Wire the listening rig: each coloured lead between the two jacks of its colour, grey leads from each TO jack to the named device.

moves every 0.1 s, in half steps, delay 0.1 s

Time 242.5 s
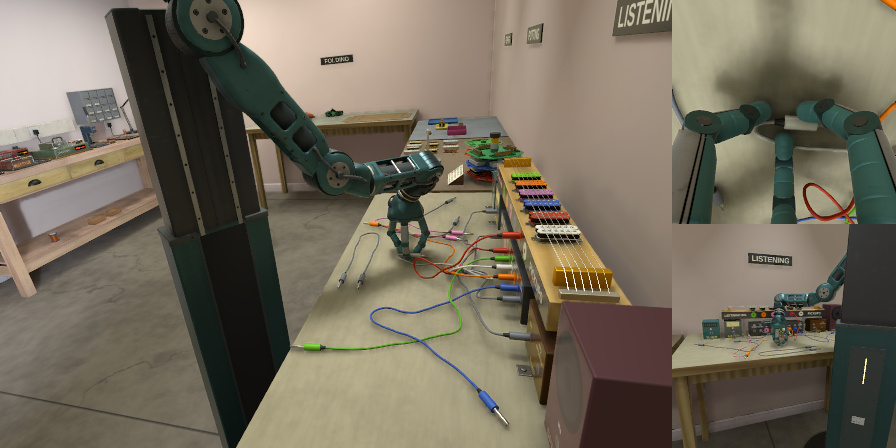C522 R538621486503600493570493428028t500477653i519511652m481511652e491551446

R499460502500496504500
R501442503498496506500
R503438502497490508500
R506448502496478507500
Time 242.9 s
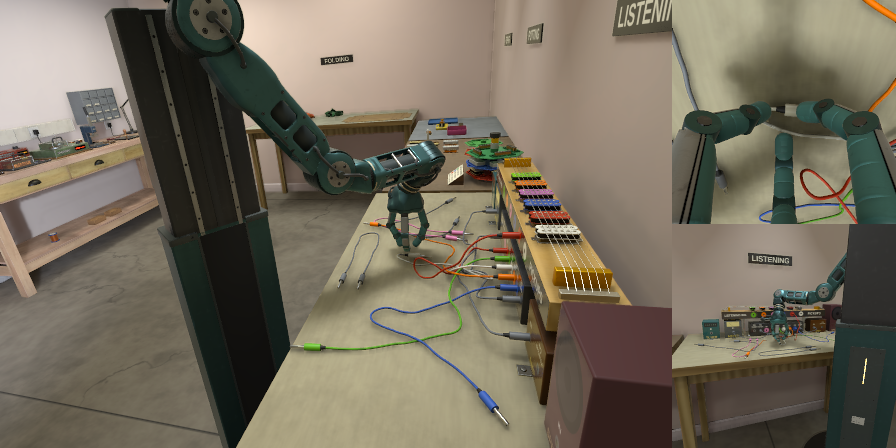C522 R538612486500600493572495430028t500477653i519511652m481511652e493550447

R507474500495466508500
R511504502493458512500
R511518502492448516500
R511512502494438513500
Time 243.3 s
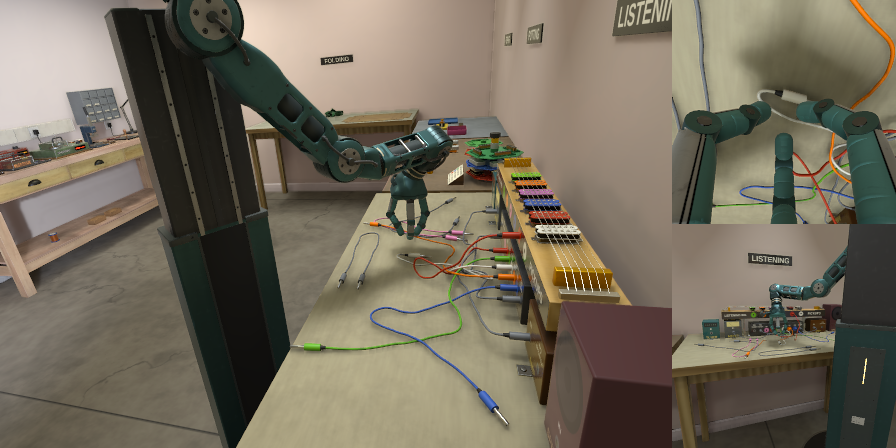C522 R539609486495599488587498451028t500477653i519511652m481511652e502540454

R510500499488434504500
R510492499472438487500
R511490502459442472500
R505494503455442467500
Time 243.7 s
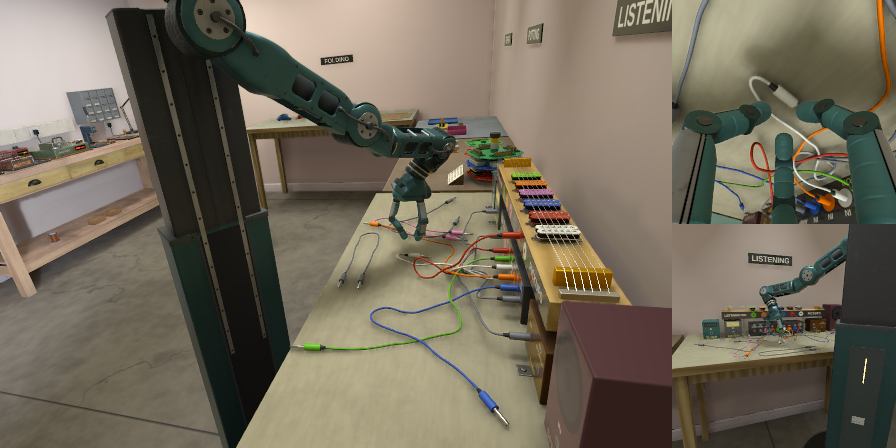C522 R542609486505596474600493494028t500478653i519511652m481511652e505530465

R504496505459438472500
R508500505468430482500
R516500505478426498500
R518502505486426515500
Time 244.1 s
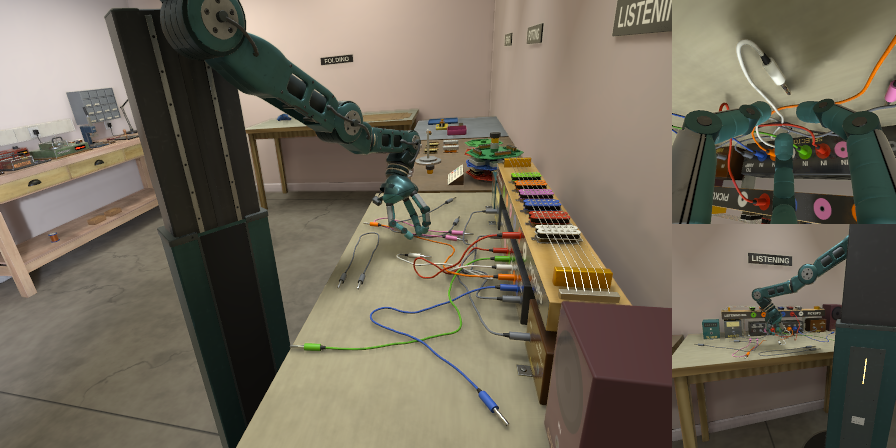C522 R545608487537584461588481543028t500478653i519511652m481511652e496532473

R518500505492430531500
R516500505499434542500
R511498502506440551500
R502498494513446558500
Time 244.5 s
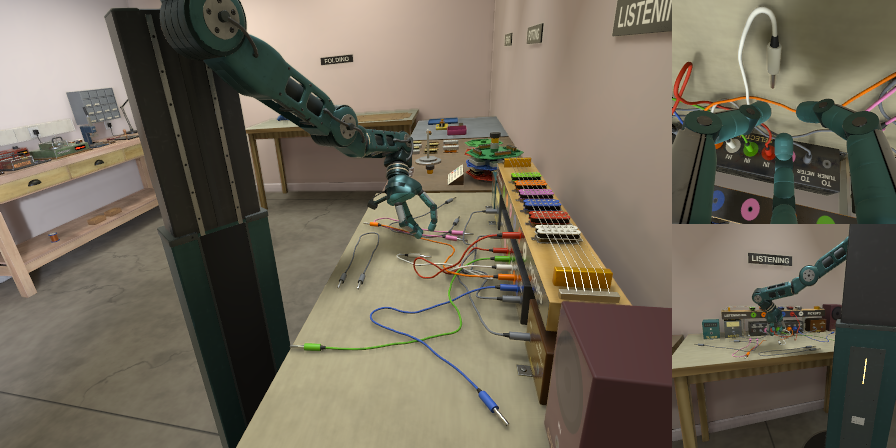C522 R548608488533591476560500580028t500478653i519511652m481511652e498531472

R496496488523452562500
R492492483532460562500
R492488483531466555500
R498484485518472535500
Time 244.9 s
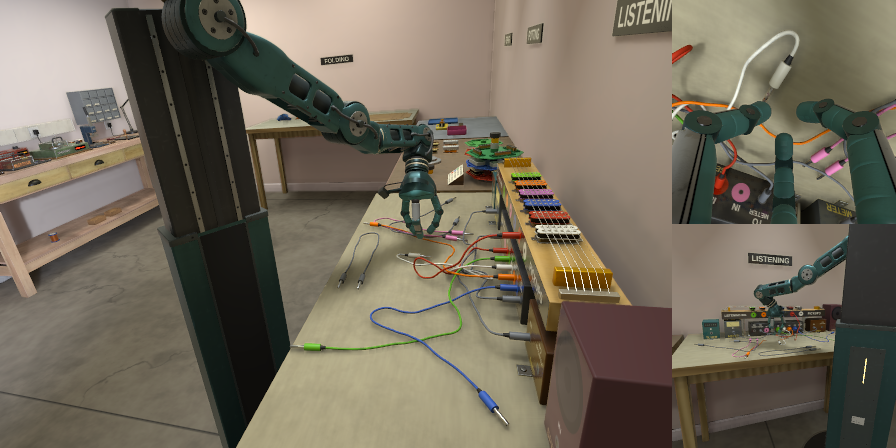C522 R546607486495600498530504595028t500478653i519511652m481511652e506529465

R504482490501476513500
R507484497488476497500
R504488500485480493500
R502494501490490494500
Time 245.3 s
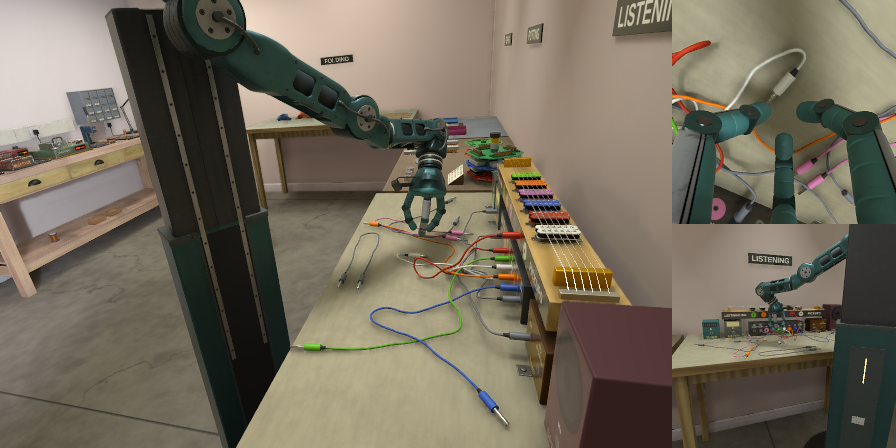C522 R547604484487599495512506599028t500478653i519511652m481511652e506527467

hold
hold
R493496500501488510500
R482496503502480515500
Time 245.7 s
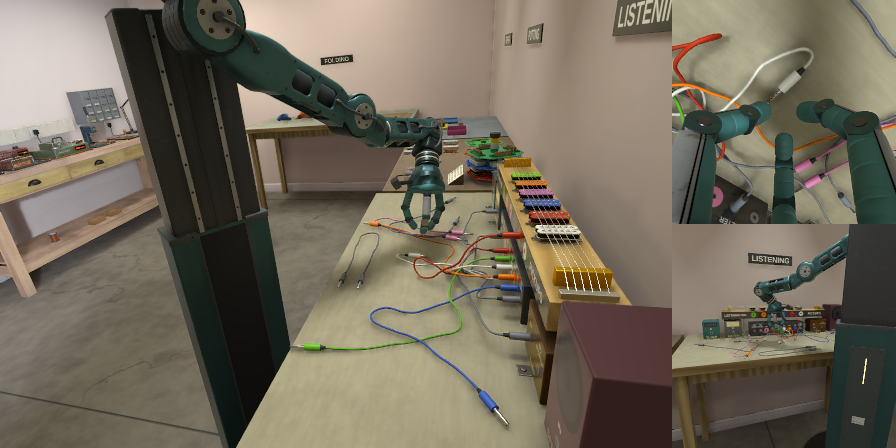C522 R547603484489599492509509599028t500478653i519511652m481511652e506526468

R471518508500490504500
R464550508498510489500
R465578504502526475500
R474590500505534465500
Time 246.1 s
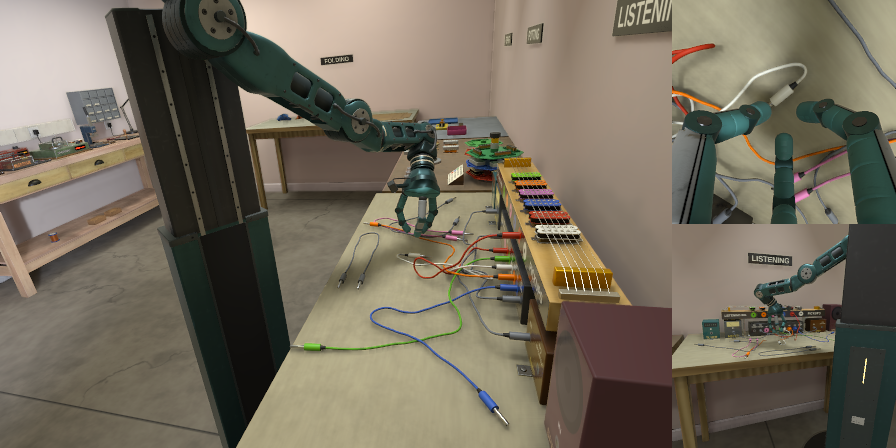C522 R541609486489599492507509599028t500478653i519511652m481511652e500534467

R485574498505526473500
R496544500504512486500
R502518501
R502506501
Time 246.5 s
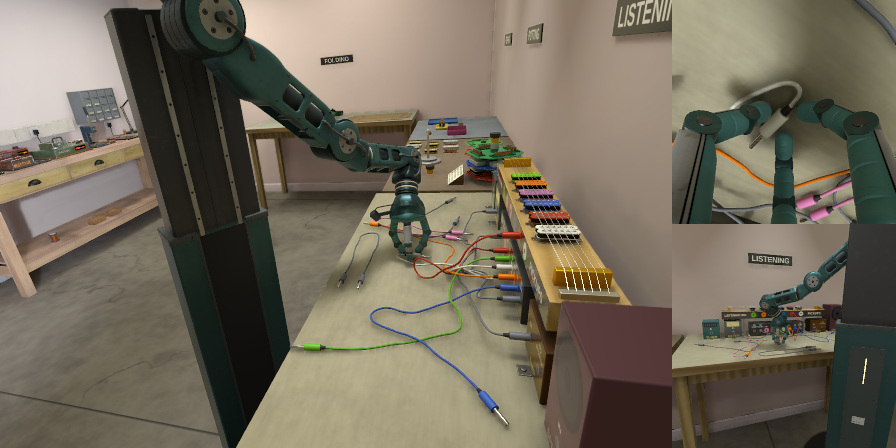C522 R539622485504600496522504597028t500478653i519511652m481511652e496538465

hold
Ri502501501
Rt500503500i499500501m502499500
R501504498t500505500i497498501m504498500
Rt500505500
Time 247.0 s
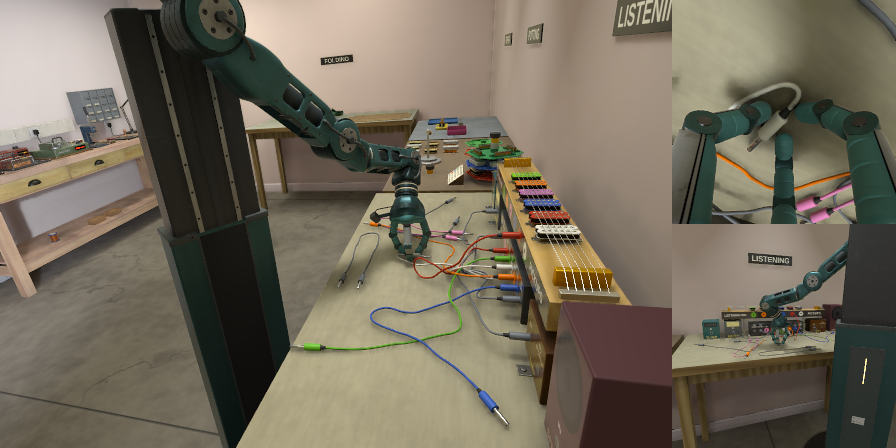C522 R539622486503600496522503597026t500479653i518510652m481511652e496538465

Rt500505500i497498501m504498500
Rt500505500i497498501m504498500
Rt500501500i496498501m504498500
Rm500500499
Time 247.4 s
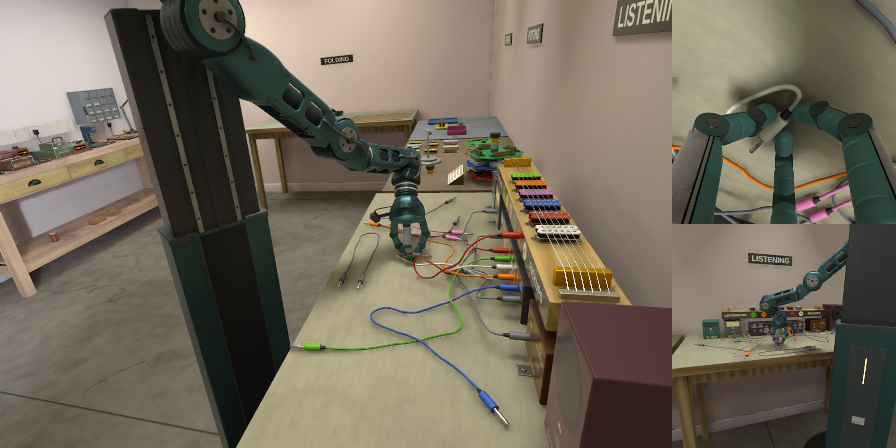C522 R539622486503600496522503597018t500484653i515509652m485509653e496538465

Rt500506497i495497497m506497497
Rt500515494i486492492m515491492
Rt500521489i479488486m523487486
Rt500522488i479488485m523487484
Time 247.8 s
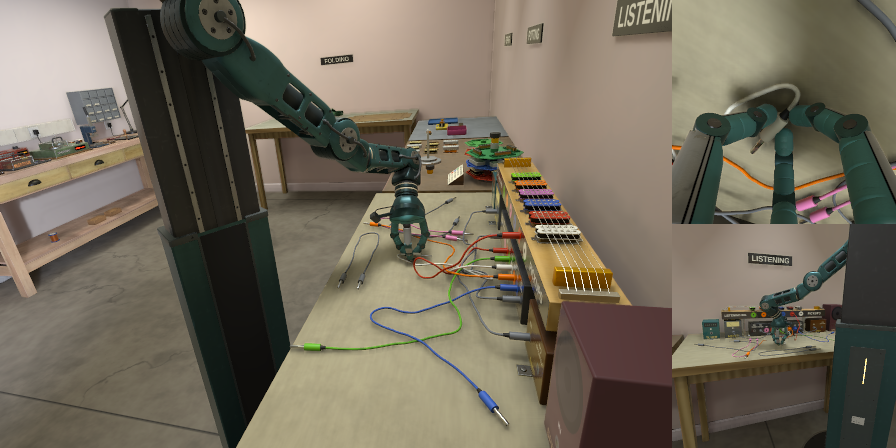C522 R539622486504600496523503597012t500484653i511506651m487507651e496538465

R499506497i482490487m521488485
Rt500522488
R499508497
hold
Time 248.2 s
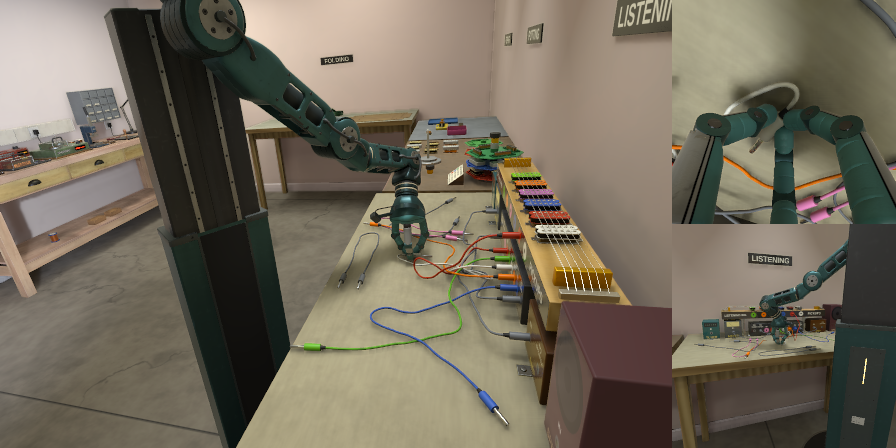C522 R539622486504600496523503597008t500484653i507504649m490506650e497537466

hold
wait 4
R499506497
R501498498500498500500
R501490498503492499500
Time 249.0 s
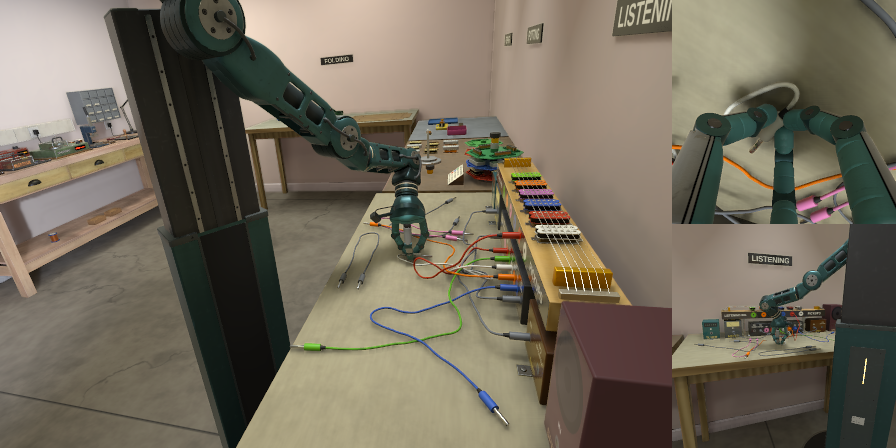C522 R539622486504600495523504597008t500484653i507504649m490506650e496538466

R501480498504480498500
R499472497505470496500
R498458499506464490500
R500444500507464485500
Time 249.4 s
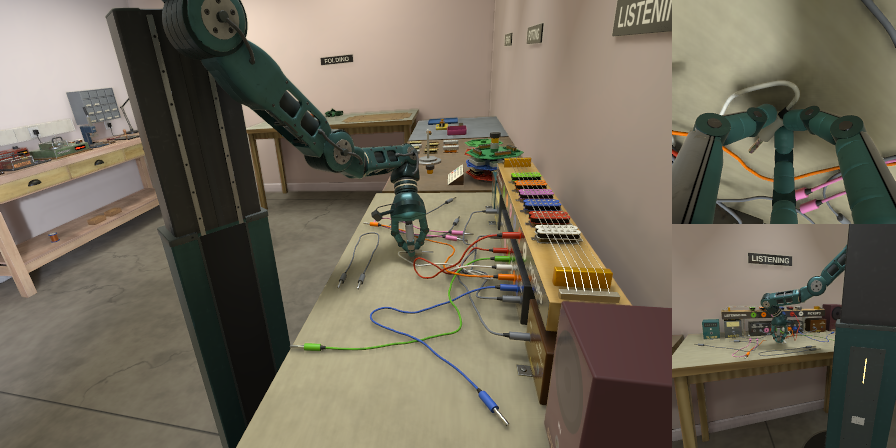C522 R540618486506600499507500600008t500483653i507504649m491505650e488547459

R503434499508466479500
R505432496512472477500
R509442486516488479500
R518454476518502483500
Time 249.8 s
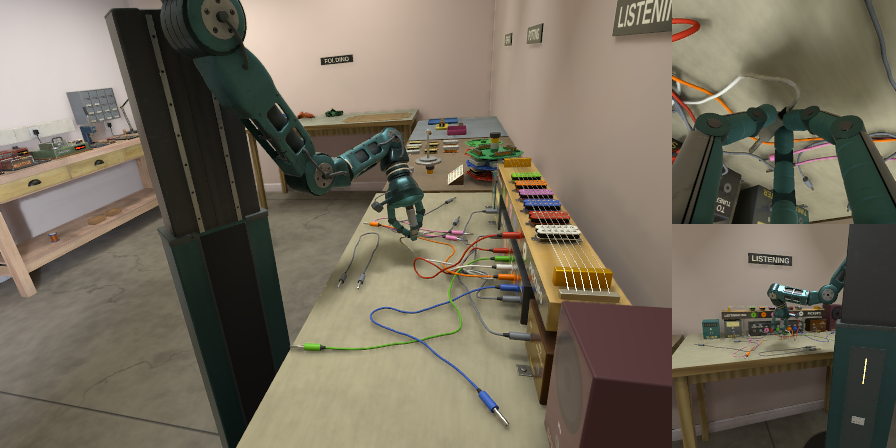C522 R540605485520598509485494599007t500483653i507504649m491505650e479556451

R538466462511510490500
R554470449500510496500
R557462439492504497500
R544454433489498495500
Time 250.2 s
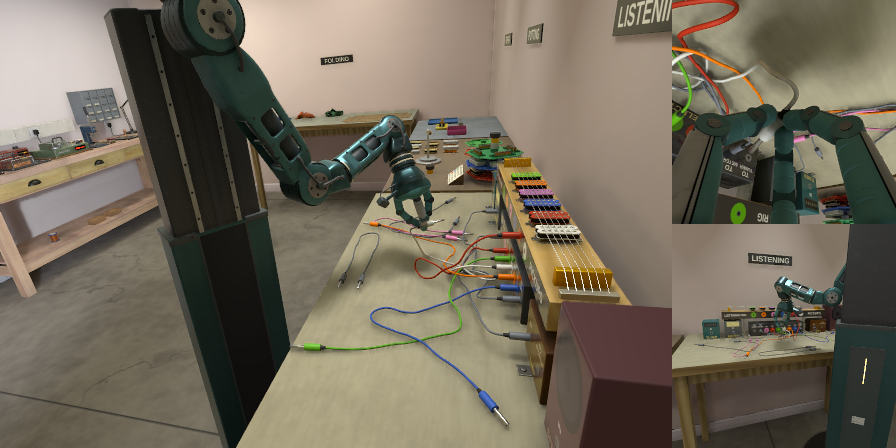C522 R549597477526596513490489599007t500483653i507504649m491505650e482555447

R528452425489494495500
R515454420490496494500
R507458414489498495500
R503462409490502496500
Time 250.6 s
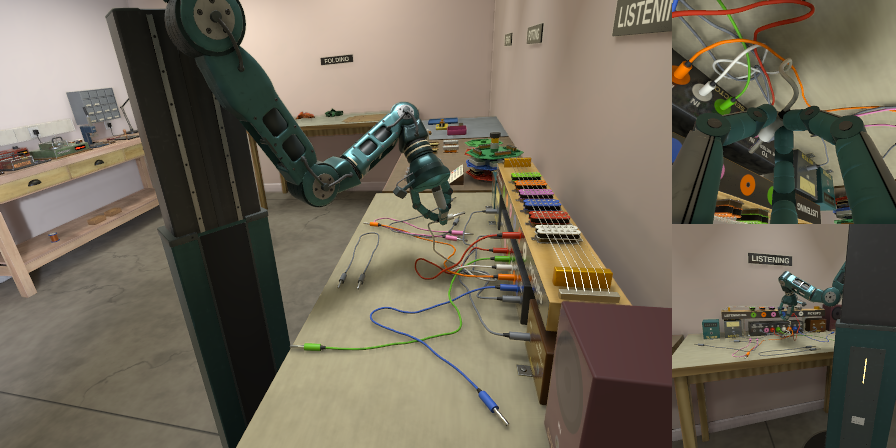C522 R554588461529595507487497599007t500483653i507504649m491505650e482557442

R500468403491504499500
R497474396490506501500
R491482390490508505500
R489490389492512509500
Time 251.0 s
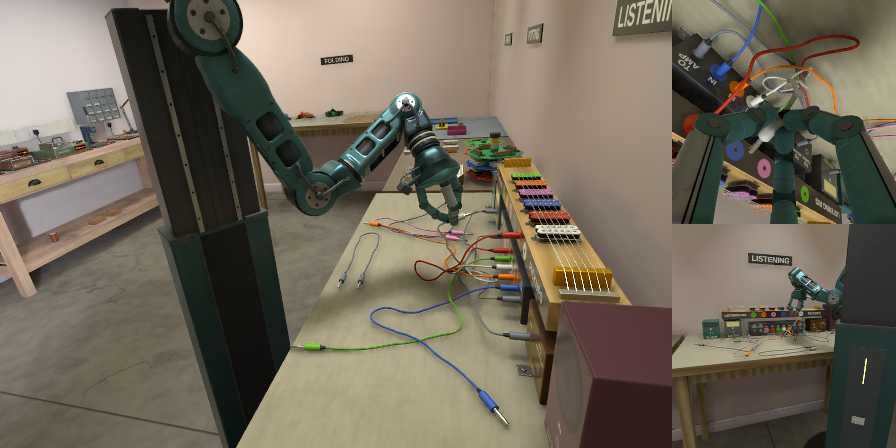C522 R554581441530596500490503599007t500483653i507504649m491505650e481558435

R501508397497516517500
R519522410499520521500
R530528441503518518500
R530524472503514514500
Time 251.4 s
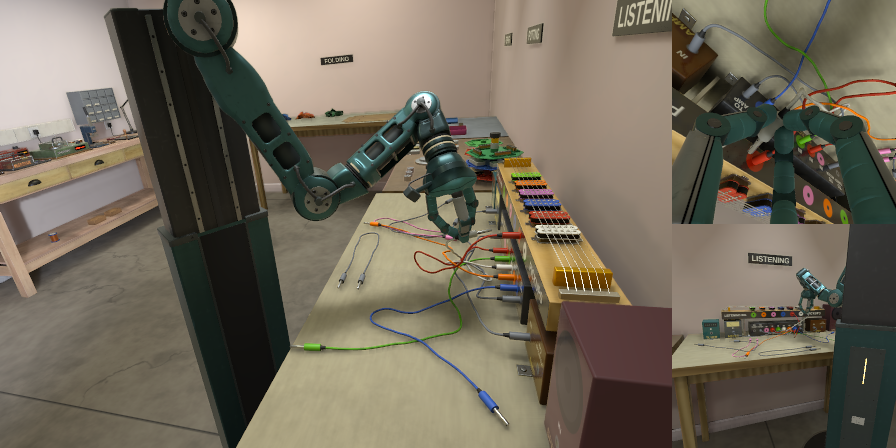C522 R555584420518598496501504600007t500483653i507504649m491505650e488556430

R519514493503508507500
hold
R497498501500500500500
hold
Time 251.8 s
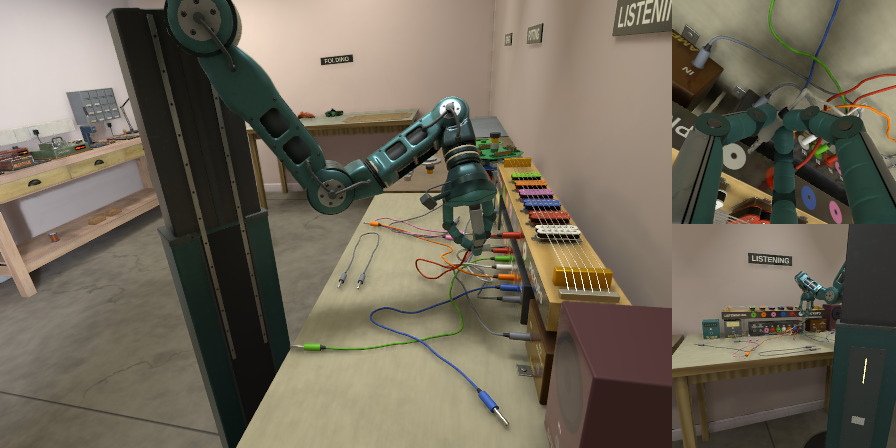C522 R558586419513599497505502600007t500483653i507504649m491505650e491554429

hold
hold
hold
hold
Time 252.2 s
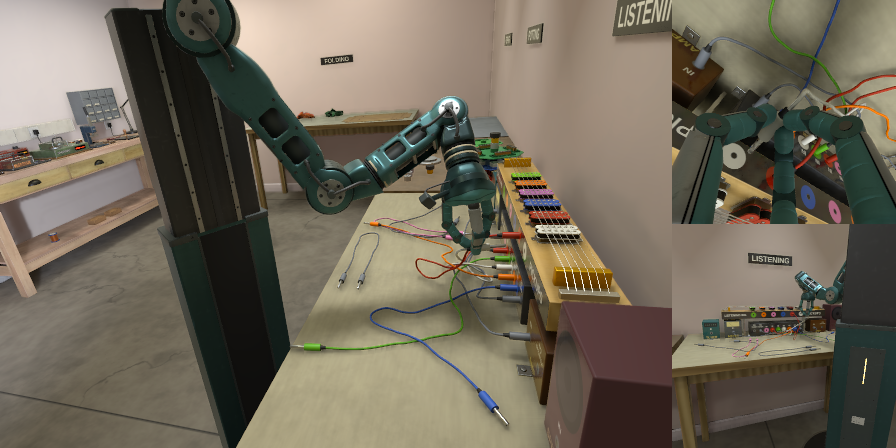C522 R558586419513599497505502600007t500483653i507504649m491505650e491554429

R513502494501502506500
R530504490504506509500
R541502488502510511500
R541502488502510511500
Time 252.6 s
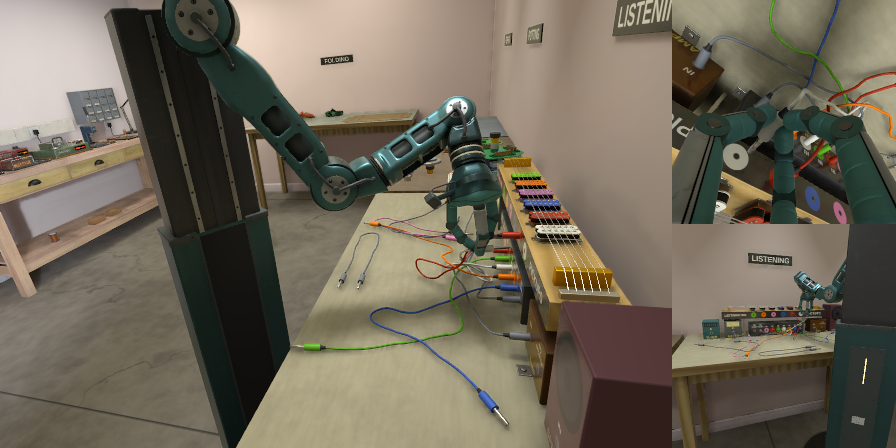C522 R562587418509600498508501600007t500483653i507504649m491505650e498550429

R534500491501510506500
R524498492501508498500
R518498495498504492500
R512498496498500489500
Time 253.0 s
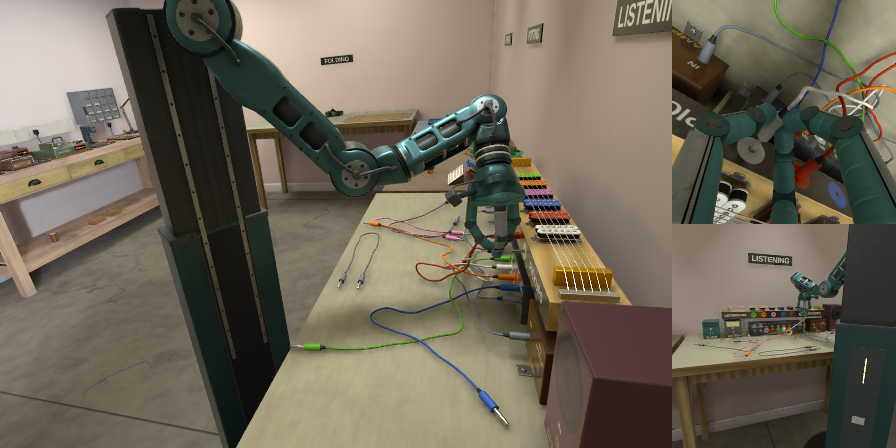C522 R568587416505600499514500599007t500483653i507504649m491505650e504546428

R509498496496500491500
R509496496
hold
hold
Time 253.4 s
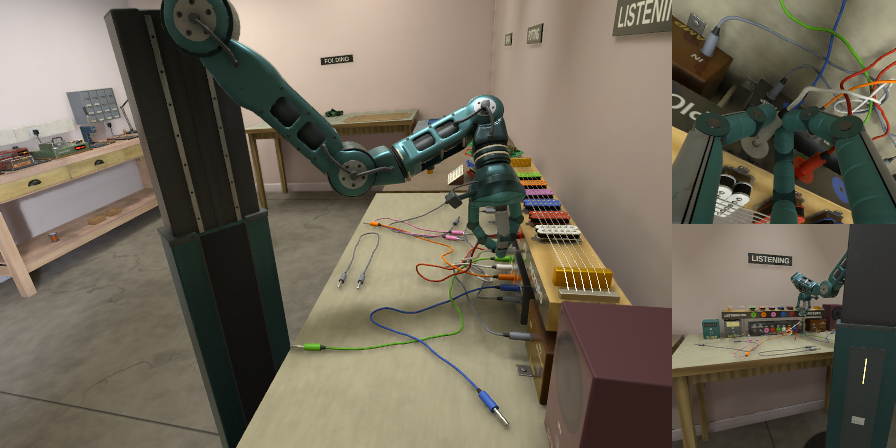C522 R570587416510599497515501599007t500483653i507504648m491505650e503546429

hold
hold
hold
R498502499493498489500t500521489i487492491m516491489
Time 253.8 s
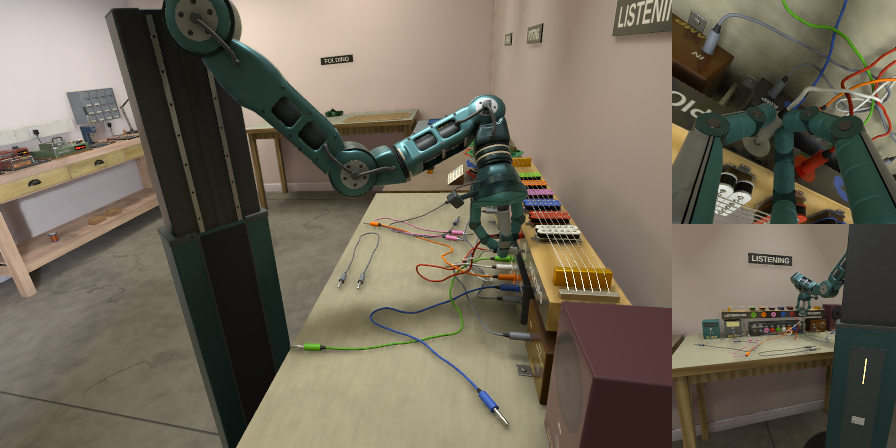C522 R570587416510599497515501599007t500483653i507504648m491505650e503546429

R497506501488498478500t500518491i490494494m513493492
R496506502486496470500t500516493i493496496m510494494
R497506501486496470500t500515493i495497497m508495495
R498508499486496470500t500514494i496498498m507496496
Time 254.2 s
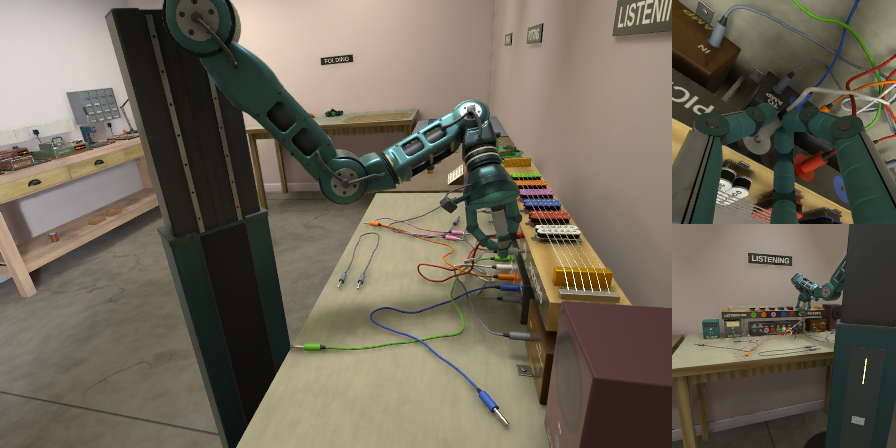C522 R570588416525596490513507599007t500482654i506504648m491505650e494553430

R500508500487496473500t500513494i498499499m506497497
R504504498492498486500i498499500m505497497
R509498496500498500500i499499500
R515498495501500506500t500512495m504498498
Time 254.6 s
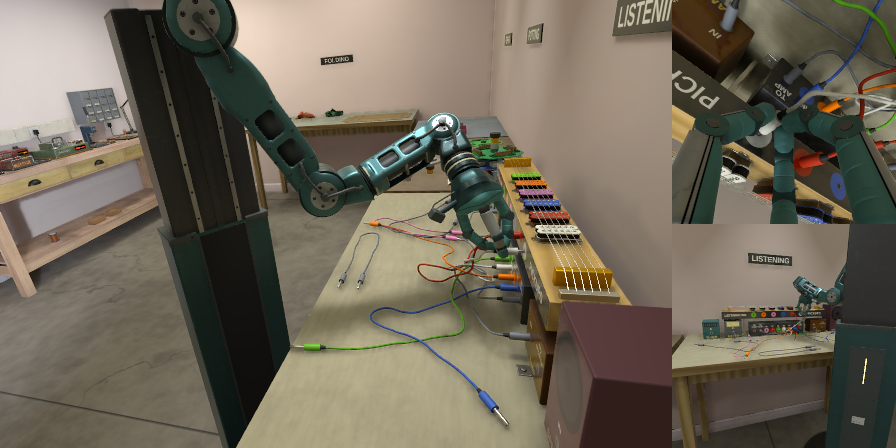C522 R570588416538591484513512598007t500482654i506504648m491505650e489556431

R519500493i499500500
hold
Ri498499500
hold
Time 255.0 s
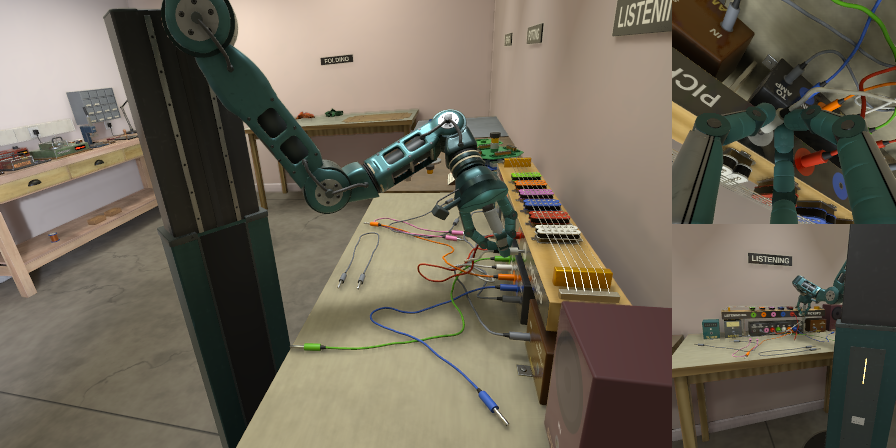C522 R570587416535592484513512598009t500482654i508505649m491505650e491555431

Rm504498498
Rm503498498
R504502498t500508497i500500501m501500499
R498502499500500500500t500502498i505503502m496502501
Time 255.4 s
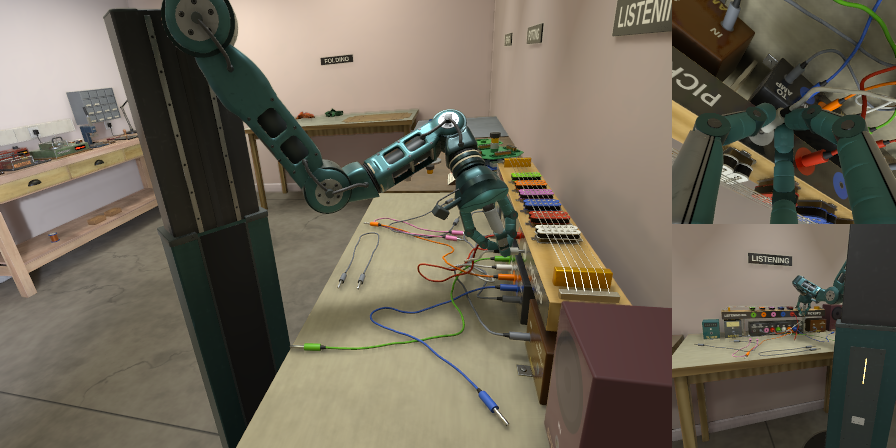C522 R571587416535592484513512598009t500483654i509505649m491505650e490555431

R498502499t500498499i508505503m493504502
Rt500497499i508505503m492505502
R497504501i509505503
R494504501499500497500i507504503
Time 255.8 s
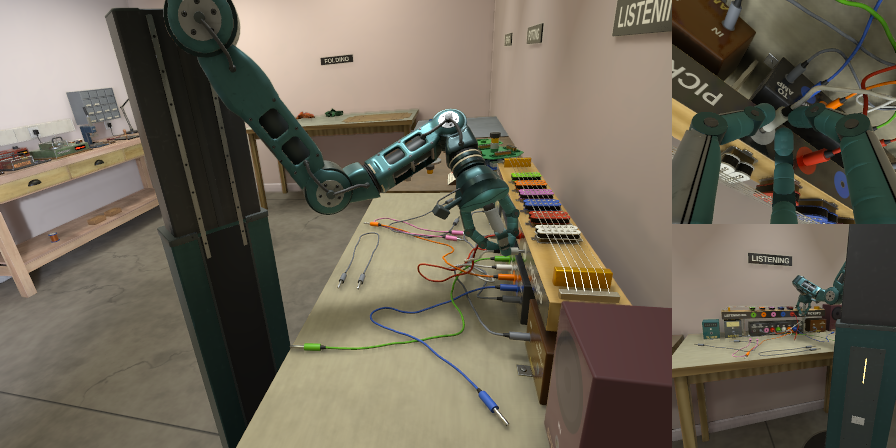C522 R571587415535592484513512598020t500481653i515509652m484509652e490555431

R494502501
R496502500499498494500i499500500
R497504501
R497506501499500497500
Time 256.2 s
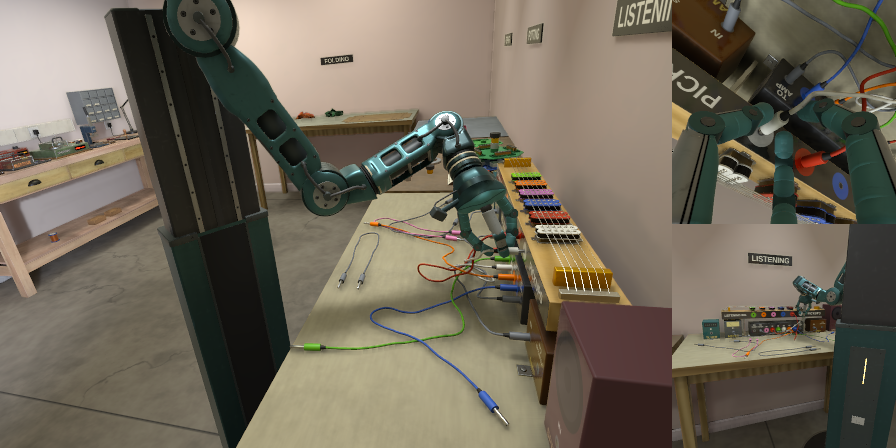C522 R570588415538591484513512598025t500480652i519511653m483510652e488556431

R499502502499500497500
hold
hold
hold
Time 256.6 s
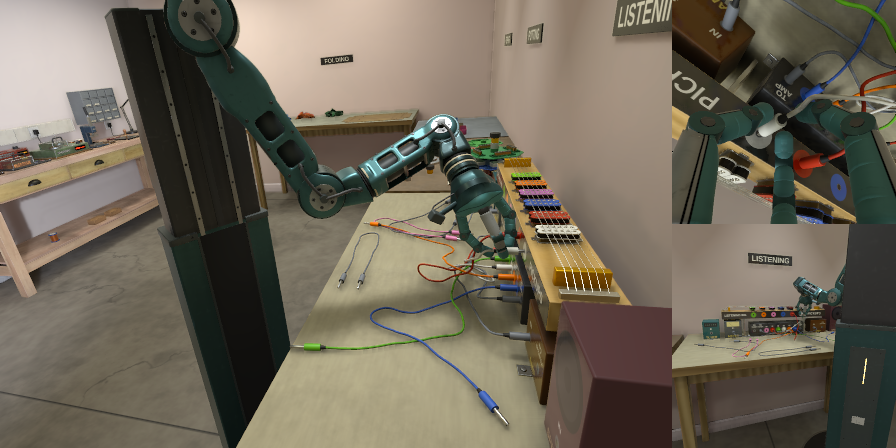C522 R570588416539590484513512598024t500480652i518510653m482510652e487557431

R500500500500502500500t500505500i495497500m504498500
R502500501500504500500
Rt500505500i495497500m504498500
Rt500499500i495497500m504498500
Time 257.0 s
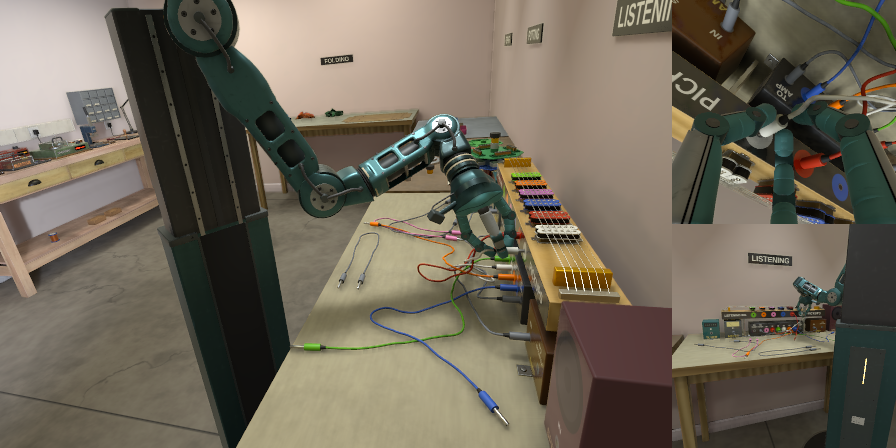C522 R570588416539590483514512598017t500483653i514508653m486508652e487556431

Ri494497499m504497500
Ri494496499m500500499
R500500500i494496499m499500499
Rt500507498i493496496m507496497
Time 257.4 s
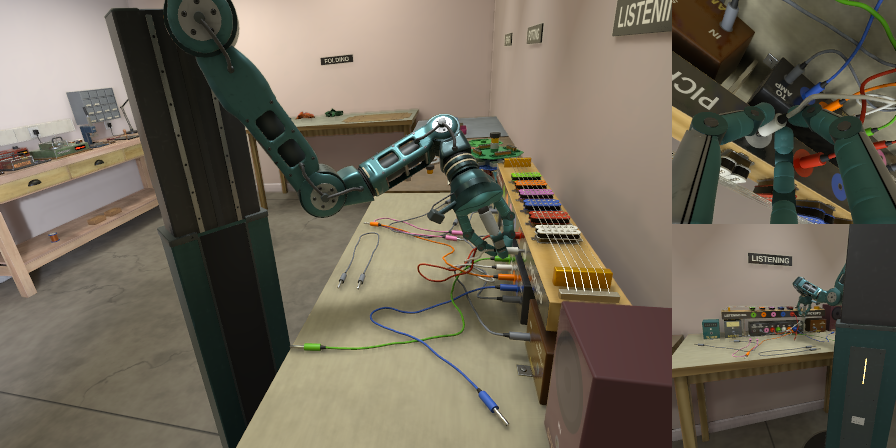C522 R570588416539590483514512598014t500481653i510506654m487508652e487556431

R503498499502498504500t500515493i483490489m517490491
R507498497503496507500t500516492i482490487m518490490
R512498496t500517491i481489486m518489488
R519500496t500519490i479488484m520488486
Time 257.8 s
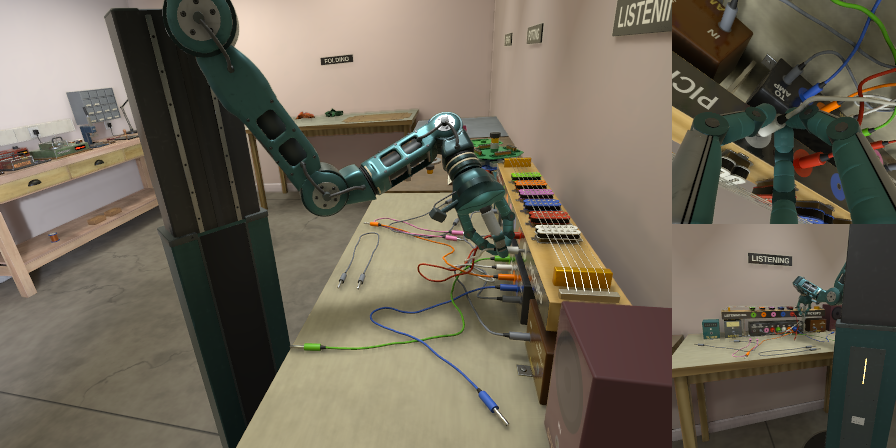C522 R570588416536592485512512599008t500482653i508504652m491505651e489555431

R526500493t500522488i477487482m522487484
R529500492t500524487i475485480m524486483
R526500493t500525486i474485479m524486482
hold
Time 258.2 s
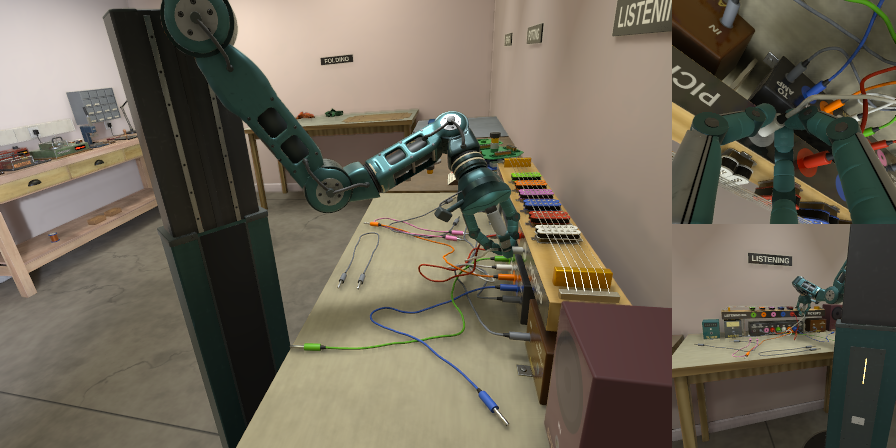C522 R572588415536592485513512599007t500482653i507504651m492505650e491554431

hold
hold
R515498495
R518500495
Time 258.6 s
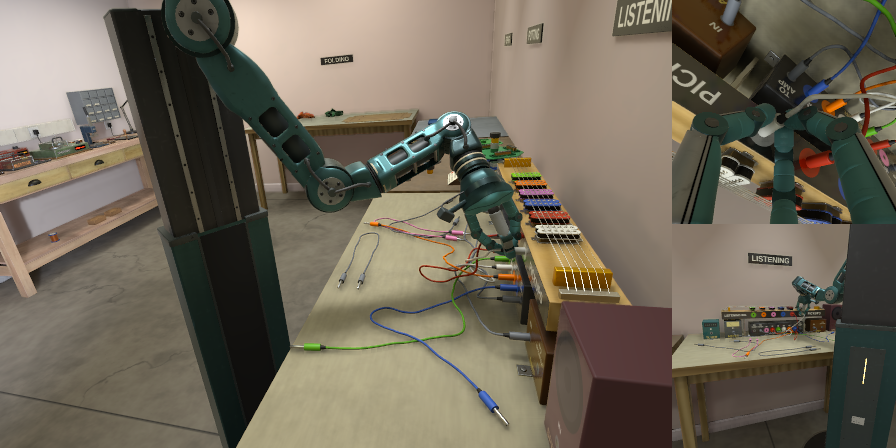C522 R573588415536592485512511599007t500482653i507504651m492504650e492554431

R519500493
hold
hold
R508500498500500500500t500523488i477487482m521488485
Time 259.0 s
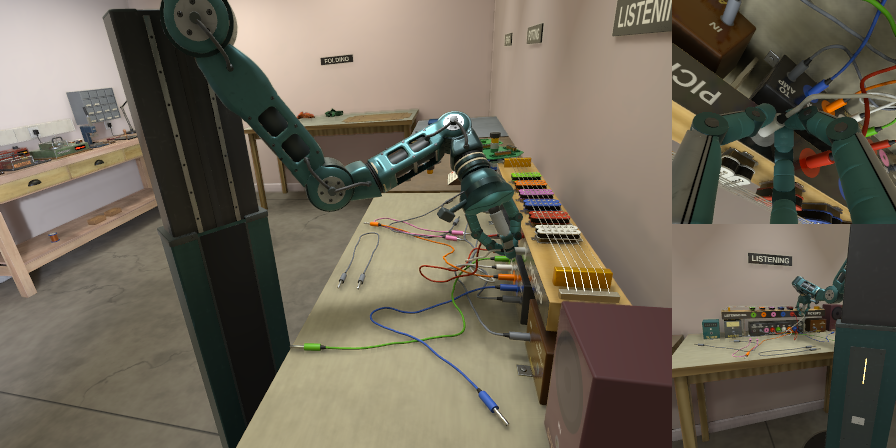C522 R573588415536592485512511599007t500482653i507504651m492504650e492554430

R498500499t500512494i490494492m509495494
R496496500t500500499i506504500m494503501
R494488501t500496499i512507501m489506502
R486464503t500496500i513508502m488507503
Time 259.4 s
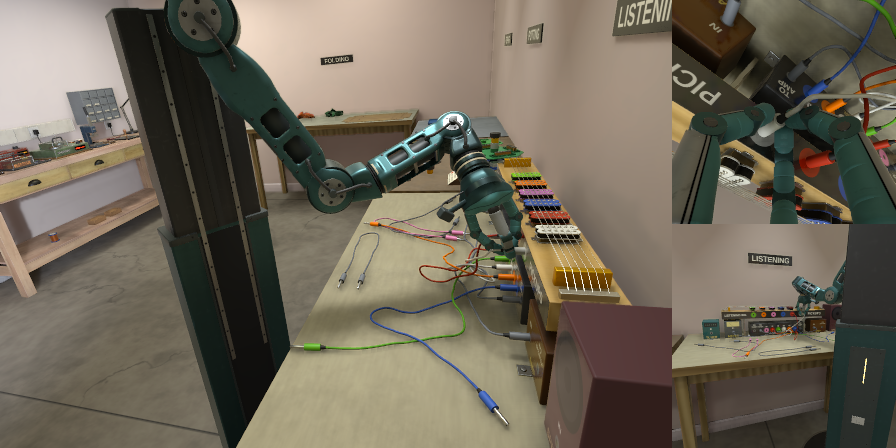C522 R573587415536592485513511599015t500480652i512507651m488507651e491554431

R477440507t500496500i512507501
R463432510t500498501i506503501m496502501
R452442505502504501500t500499500i501500500m499500500
R450488478508516503500t500501500i498499500
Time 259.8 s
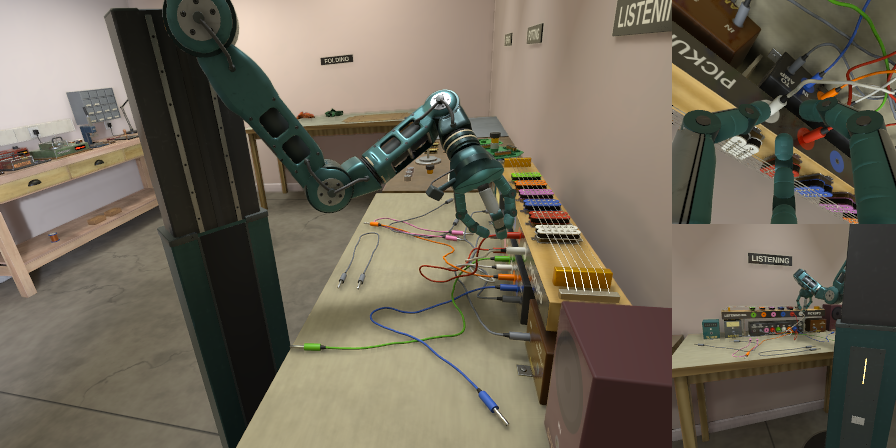C522 R566575417536592485513511598032t500477653i522513653m480512653e490555431

R455534443511530505500m501500500
R464558418513538506500i498499500
R469560410516540505500
R472558409514540504500
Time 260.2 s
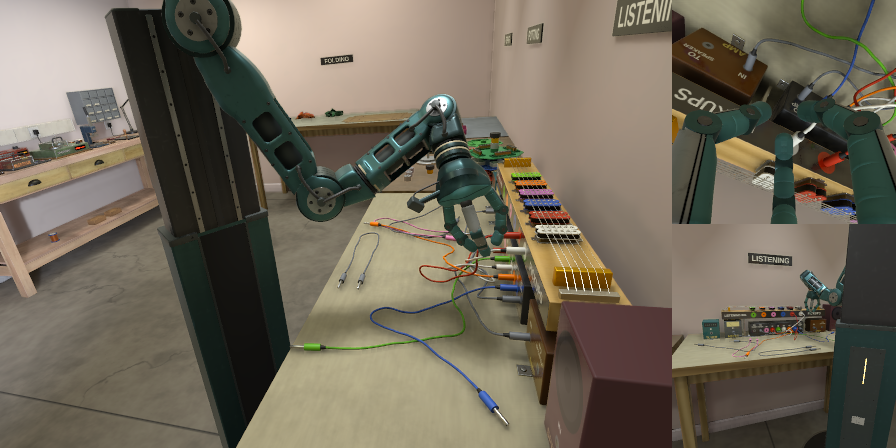C522 R557584402529594486536503593029t500478653i520511653m480511653e487557425

R476556411512540503500
R475552416511538505500
R477548417510538506500
R477546420510540506500
